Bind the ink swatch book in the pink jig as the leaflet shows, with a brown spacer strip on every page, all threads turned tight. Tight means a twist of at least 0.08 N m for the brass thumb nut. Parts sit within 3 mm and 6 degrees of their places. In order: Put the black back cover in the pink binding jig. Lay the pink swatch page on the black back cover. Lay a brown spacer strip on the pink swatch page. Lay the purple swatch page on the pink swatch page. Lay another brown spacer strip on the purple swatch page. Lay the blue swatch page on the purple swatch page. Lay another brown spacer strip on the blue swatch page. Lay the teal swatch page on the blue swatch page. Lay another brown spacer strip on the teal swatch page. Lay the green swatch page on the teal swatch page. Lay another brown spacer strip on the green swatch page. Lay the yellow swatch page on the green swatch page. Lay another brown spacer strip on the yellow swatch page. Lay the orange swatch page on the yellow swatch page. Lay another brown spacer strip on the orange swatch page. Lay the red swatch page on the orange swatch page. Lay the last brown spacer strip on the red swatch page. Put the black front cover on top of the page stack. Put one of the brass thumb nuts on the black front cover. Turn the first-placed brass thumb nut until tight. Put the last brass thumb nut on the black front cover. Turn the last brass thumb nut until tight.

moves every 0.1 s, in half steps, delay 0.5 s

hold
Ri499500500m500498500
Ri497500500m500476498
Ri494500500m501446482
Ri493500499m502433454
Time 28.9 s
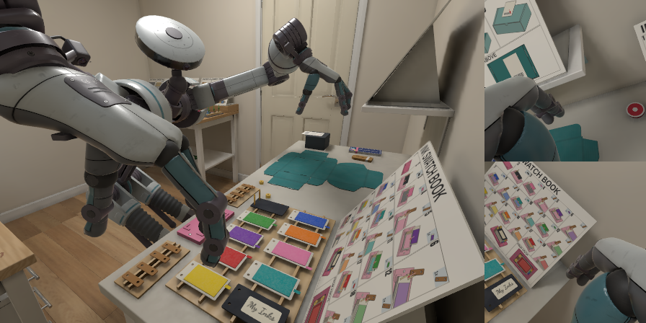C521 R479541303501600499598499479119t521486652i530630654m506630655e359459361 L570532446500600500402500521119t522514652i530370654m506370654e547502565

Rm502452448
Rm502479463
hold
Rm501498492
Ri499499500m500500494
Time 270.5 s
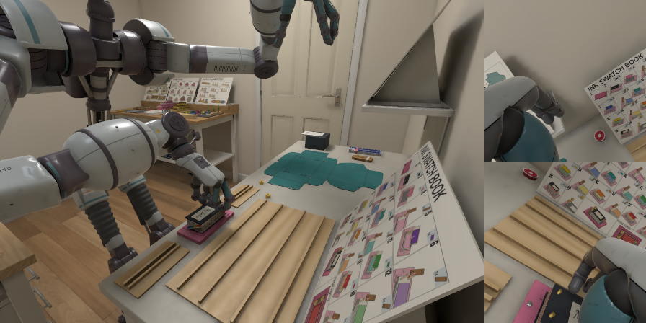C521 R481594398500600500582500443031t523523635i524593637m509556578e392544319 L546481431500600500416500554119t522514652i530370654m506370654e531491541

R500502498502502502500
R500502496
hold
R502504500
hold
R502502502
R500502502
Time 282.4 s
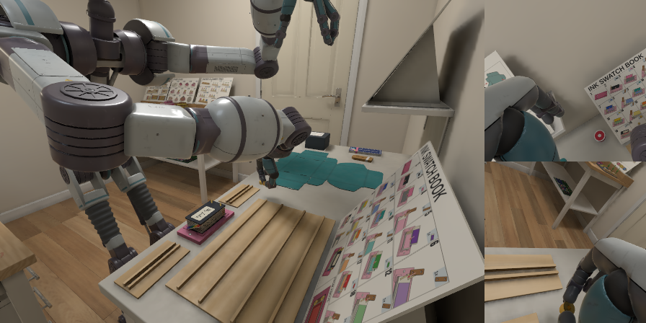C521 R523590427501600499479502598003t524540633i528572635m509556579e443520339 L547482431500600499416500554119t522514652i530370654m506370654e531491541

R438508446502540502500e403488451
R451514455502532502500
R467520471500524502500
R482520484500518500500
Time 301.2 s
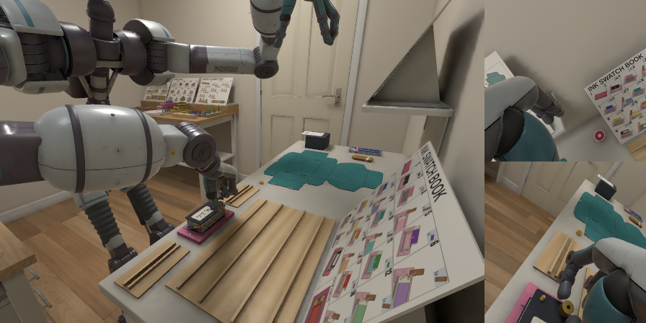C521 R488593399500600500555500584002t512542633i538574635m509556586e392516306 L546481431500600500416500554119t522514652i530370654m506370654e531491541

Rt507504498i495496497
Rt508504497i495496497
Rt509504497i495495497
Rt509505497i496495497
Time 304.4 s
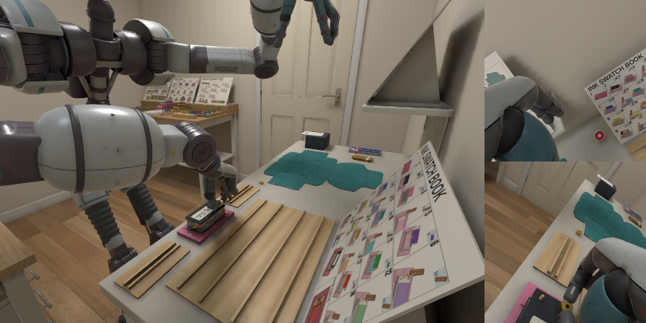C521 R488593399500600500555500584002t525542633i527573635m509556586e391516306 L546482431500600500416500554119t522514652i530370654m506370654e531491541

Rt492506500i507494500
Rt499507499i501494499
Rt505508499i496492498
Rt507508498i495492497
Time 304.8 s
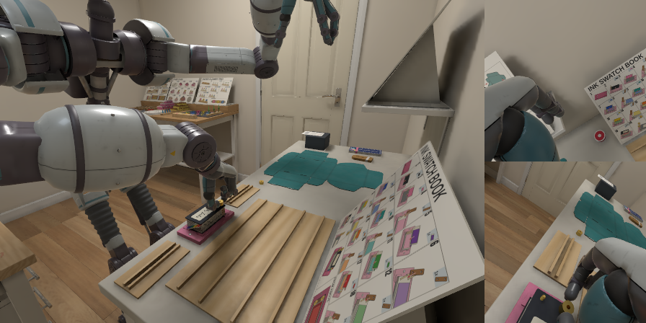C521 R488593399500600500555500584008t523538633i529578635m509556586e391516306 L546481431500600500416500554119t522514652i530370654m506370654e531491541

Rt506505499i496495498
Rt506504499
Rt507504498i496496497
Rt507504498i495496497
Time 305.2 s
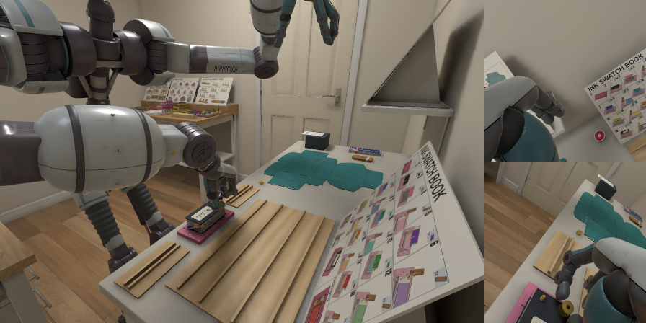C521 R488593399500600500555500584000t512544633i539571635m509556586e392516306 L546481431500600500416500554119t522514652i530370654m506370654e531491541

Rt509504497i495496497
Rt509504497i495495497
Rt509505497i496495497
hold
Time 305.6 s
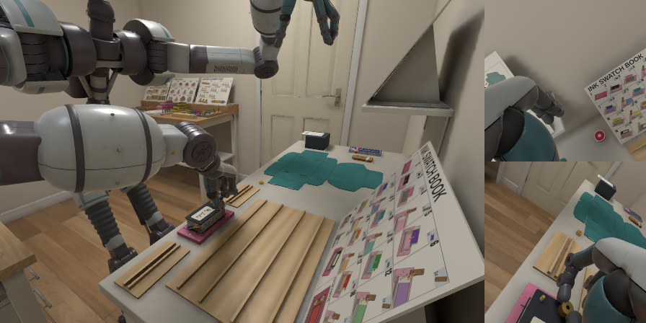C521 R488593399500600500555500584000t514546633i536570635m509556586e391516306 L546481431500600500416500554119t522514652i530370654m506370654e531491541

Rt506507497
Rt502498500i499502500
Rt502496500i499505500
Rt500496500
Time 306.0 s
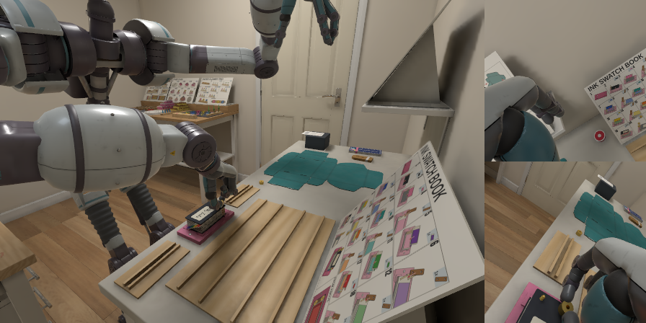C521 R488593399500600500555500584001t520543633i531573636m509556586e391516306 L546482431500600500416500554119t522514652i530370654m506370654e531491541

Rt496498499i504503499
Rt490501500i508499500
Rt487504500i511496500
Rt490506500i509494500
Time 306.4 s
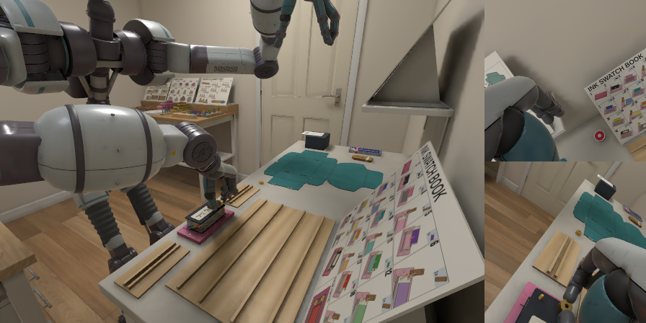C521 R488593399500600500555500584003t525541633i527573635m509556586e392516306 L547482431500600500416500554119t522514652i530370654m506370654e531491541

Rt496506499i503494499
Rt503508499i498493498
Rt506509498i495492497
Rt507506499i496494498
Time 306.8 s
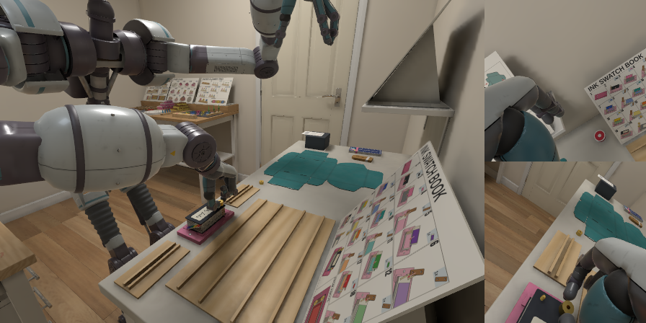C521 R488593399500600500555500584008t521538633i531577635m509556586e391516306 L546481431500600500416500554119t522514652i530370654m506370654e531491541

Rt506504499
Rt507504498i496495497
Rt507504498i495496497
Rt508504497i495496497
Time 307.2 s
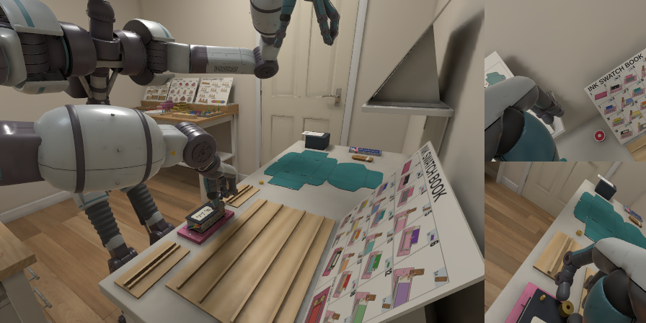C521 R488593399500600500555500584000t512545632i538570634m509556586e392516306 L546481431500600500416500554119t522514652i530370654m506370654e531491541

Rt509504497i495496497
Rt509505497i496495497
Rt508505497i497495497
Rt507506497
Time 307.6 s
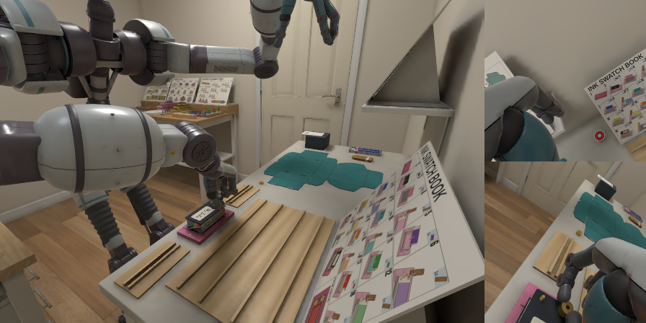C521 R488593399500600500555500584000t515546633i536570635m509556586e391516306 L546481431500600500416500554119t522514652i530370654m506370654e531491541

Rt503499500i499501500
Rt502496500i499504500
Rt501495500i499505500
Rt498497500i502504500
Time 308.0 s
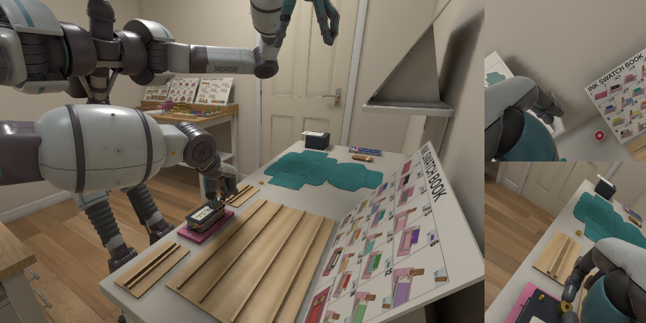C521 R489593399500600500555500584001t521543633i529572635m509556586e392516306 L547482431500600500416500554119t522514652i530370654m506370654e531491541

Rt493500500i507501500
Rt488503500i511497500
Rt488505500i511494500
Rt493506500i505494500
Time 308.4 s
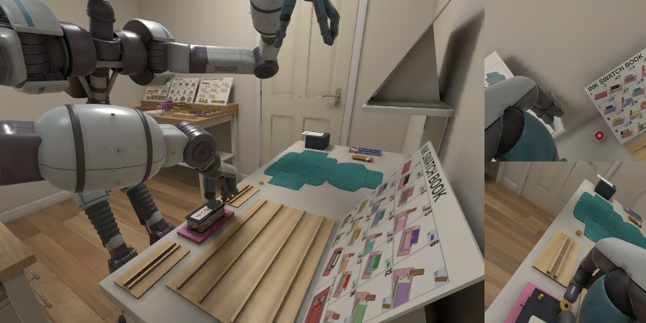C521 R488593399500600500555500584004t525541633i527574635m509556586e392516306 L546482431500600500416500554119t522514652i530370654m506370654e531491541

Rt500507499i499493499
Rt505509498i495492497
Rt506508498i495492497
Rt506505499i496495498
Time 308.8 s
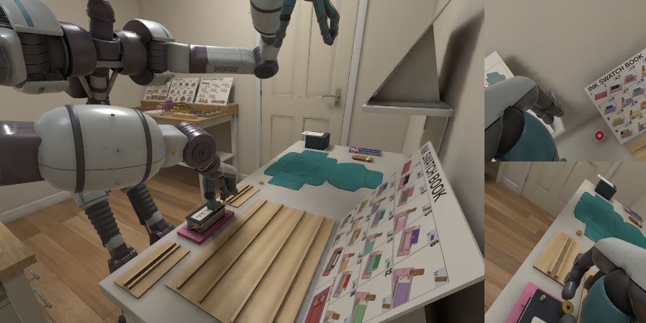C521 R488593399500600500555500584007t518539633i533577635m509556586e391516306 L546481431500600500416500554119t522514652i530370654m506370654e531491541

Rt507504499
Ri496496497
Rt508503498i496496497
Rt509504497i495496497
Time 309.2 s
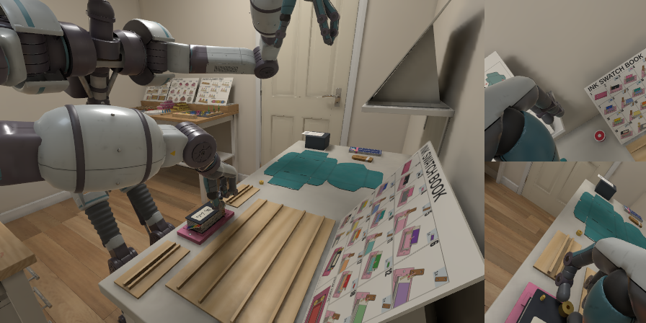C521 R488593399500600500555500584000t513546633i537569634m509556586e392516306 L546481431500600500416500554119t522514652i530370654m506370654e531491541

Rt510504497i496496497
Rt509505497i496495497
Rt508506497
hold
